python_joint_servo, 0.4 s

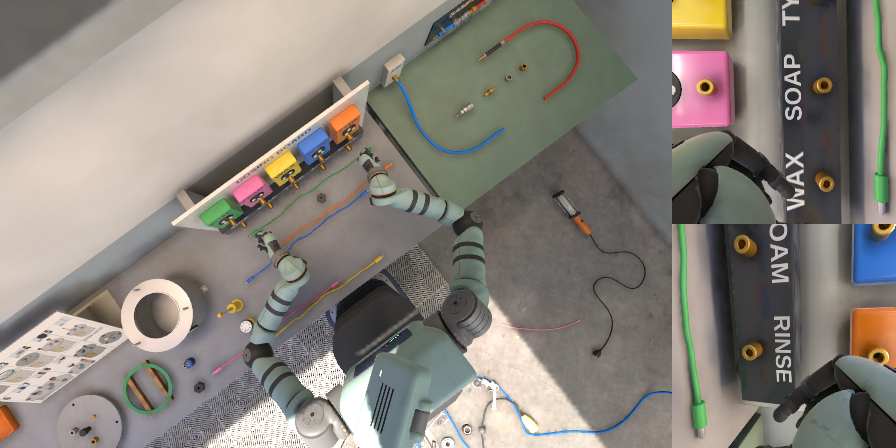R joints 36 49 -26 104 35 -90 40, 585 -350 108, 23 -59 -77, 96 25 10, 13, tips 13 21 104, 13 57 105, 5 37 63. L joints 49 29 -50 103 19 -104 60, 579 131 107, 44 57 -69, -89 39 -25, 13, tips 13 -21 104, 13 -57 105, 5 -37 62. Torso joints 245. Base. Camera 401 -82 1323, 6 -3 -100, -59 -80 -1
right.servo_j([0.628, 0.852, -0.460, 1.807, 0.608, -1.568, 0.693])
right.gripper.move(0.013)
right.move_thumb(0.013, 0.021, 0.104)
right.move_index(0.013, 0.057, 0.105)
right.move_middle(0.005, 0.037, 0.063)
left.servo_j([0.857, 0.505, -0.878, 1.791, 0.340, -1.818, 1.041])
left.gripper.move(0.013)
left.move_thumb(0.013, -0.021, 0.104)
left.move_index(0.013, -0.057, 0.105)
left.move_middle(0.005, -0.037, 0.062)
torso.move(0.245)
base.move(0.000, 0.000, 0.000)

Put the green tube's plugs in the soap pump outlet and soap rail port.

right.servo_j([0.716, 0.737, -0.481, 1.562, 0.590, -1.614, 0.808])
right.gripper.move(0.014)
right.move_thumb(0.013, 0.020, 0.104)
left.servo_j([0.966, 0.303, -0.790, 1.400, 0.476, -1.908, 1.072])
left.move_index(0.013, -0.057, 0.106)
